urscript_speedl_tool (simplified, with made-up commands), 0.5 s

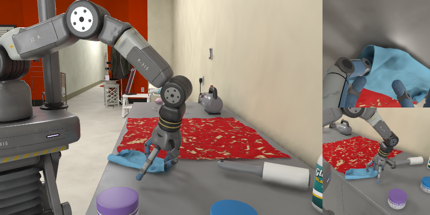R 0 297 689, -17 95 28, -80 -29 52, 36, tips 0 -10 123, 100 0 104, 0 40 123, -28 0 123. Camera 316, 0 19 98, 100 0 0

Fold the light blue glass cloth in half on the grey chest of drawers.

speedl(in_tool([-0.003, -0.003, 0.010, 0.11, 0.27, 0.07]), a=5)
rq_move(181)
set_thumb([0.000, 0.000, 0.000])
set_index([0.000, 0.000, 0.000])
set_middle([0.000, 0.000, 0.000])
set_ring([0.000, 0.000, 0.000])
